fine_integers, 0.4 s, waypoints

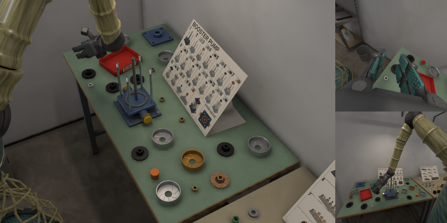R 640 -29 225, 11 82 -56, 99 -13 0, 36. Base. Camera -225 -954 1112, 60 36 -71, 52 -86 0
64018,-2949,22512,-17515,-15375,-9335,3585,0,0,0

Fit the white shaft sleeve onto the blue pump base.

64250,-3202,13113,-21095,-11893,-11248,3585,3,0,1
